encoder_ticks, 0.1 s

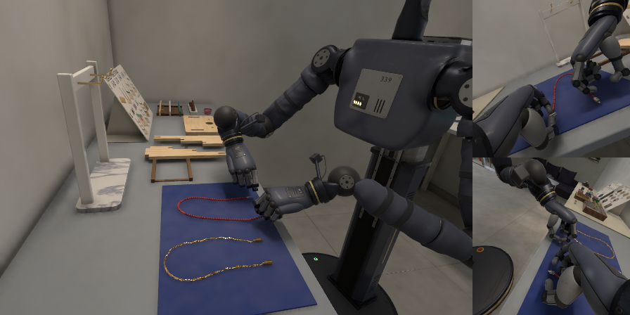R joints 25 29 -28 106 74 -90 -30, 414 -102 837, -27 7 -96, 22 97 0, 19, tips 16 23 107, 17 71 108, 6 43 74, -10 40 66, -22 39 60. L joints 4 24 -42 123 -3 -54 46, 447 16 823, 27 -36 -89, -92 18 -35, 0, tips 18 -35 106, 19 -54 108, 7 -45 63, -10 -43 56, -22 -42 51. Torso joints 679. Base. Camera 803 482 1249, -44 -79 -42, -89 46 8
2329,2379,1726,3249,2892,1021,1707,19,16,23,107,17,71,108,6,43,74,-10,40,66,-22,39,60,2095,2318,1573,3450,2010,1436,2575,0,18,-35,106,19,-54,108,7,-45,63,-10,-43,56,-22,-42,51,679,0,0,2048

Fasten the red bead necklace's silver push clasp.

2327,2377,1724,3243,2887,1027,1701,19,16,23,107,17,70,108,5,43,75,-11,40,66,-21,39,60,2053,2272,1590,3453,1918,1419,2612,0,19,-42,102,20,-46,103,7,-45,62,-10,-43,56,-22,-42,52,679,0,0,2048
